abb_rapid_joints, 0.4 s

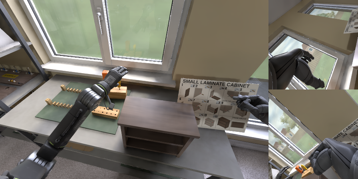R joints 61 94 -78 118 34 24 137, 472 -271 1118, 17 99 0, 99 -17 0, 0, tips 18 37 68, 15 37 103, 5 36 63, -8 33 56, -19 32 50. L joints 15 33 -14 123 17 -34 -1, 579 176 1061, 85 -5 -53, -44 48 -76, 69, tips 12 1 105, 18 -80 105, 3 -82 105, -10 -81 102, -23 -80 90. Torso joints 730. Base. Head 12 42. Camera 134 16 1407, 73 15 -67, 21 -98 0
T_ROB_R: MoveAbsJ [60.8,93.9,-78.0,117.6,33.7,24.3,137.2], vmax, fine, tool0;
T_ROB_R: g_MoveTo 0.0;
T_ROB_R: Set_thumb [17.9,36.5,67.6];
T_ROB_R: Set_index [15.3,37.1,103.5];
T_ROB_R: Set_middle [5.1,36.4,62.8];
T_ROB_R: Set_ring [-8.1,33.5,55.7];
T_ROB_R: Set_little [-18.8,32.1,49.8];
T_ROB_L: MoveAbsJ [15.4,32.9,-14.2,123.0,16.7,-34.1,-0.8], vmax, fine, tool0;
T_ROB_L: g_MoveTo 69.1;
T_ROB_L: Set_thumb [12.5,0.9,104.6];
T_ROB_L: Set_index [17.9,-80.1,105.4];
T_ROB_L: Set_middle [3.3,-81.6,105.2];
T_ROB_L: Set_ring [-10.4,-81.0,102.3];
T_ROB_L: Set_little [-22.6,-80.0,89.7];
Set_torso [729.6];
Set_base [0.0,0.0,0.0];
Set_head [11.9,42.0];

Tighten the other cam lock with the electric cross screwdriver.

T_ROB_R: Set_thumb [18.4,37.9,67.1];
T_ROB_R: Set_index [15.2,38.4,103.6];
T_ROB_R: Set_middle [5.3,36.7,63.1];
T_ROB_R: Set_ring [-8.2,33.2,55.7];
T_ROB_R: Set_little [-18.8,32.1,49.7];
T_ROB_L: MoveAbsJ [13.7,30.9,-12.3,109.7,3.8,-14.6,-8.3], vmax, fine, tool0;
T_ROB_L: g_MoveTo 69.9;
T_ROB_L: Set_thumb [12.5,1.6,104.3];
T_ROB_L: Set_index [17.4,-81.0,105.4];
T_ROB_L: Set_middle [3.3,-80.9,105.3];
T_ROB_L: Set_ring [-10.4,-80.8,102.3];
T_ROB_L: Set_little [-22.9,-81.4,89.1];
Set_base [0.0,-0.1,0.0];
Set_head [11.8,42.0];
